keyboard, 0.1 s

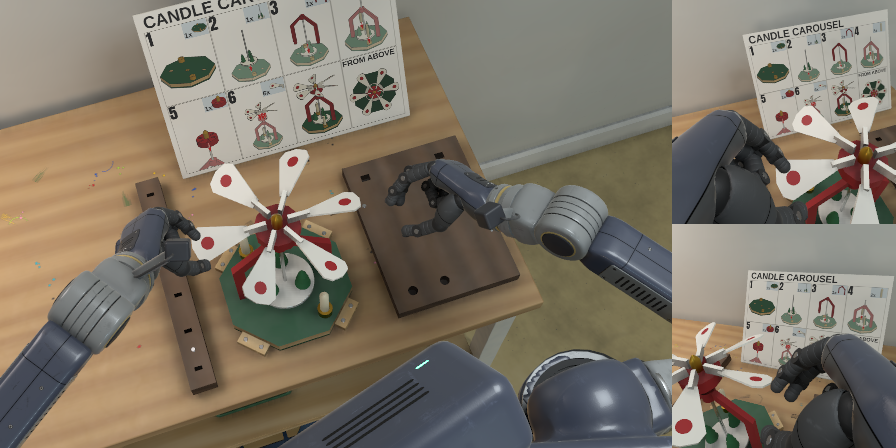R 84 1041 523, -67 74 -12, -32 -14 94, 29, tips 15 25 124, 24 69 125, 6 69 125, -10 40 66, -21 39 59. L -187 1025 464, 49 85 18, 35 0 -94, 17, tips 15 -24 125, 15 -69 125, 6 -44 74, -10 -40 66, -22 -39 59. Base. Camera 1307, -1 90 44, 100 1 0

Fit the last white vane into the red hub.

L> a15 r1 s14 q1 l1 x1
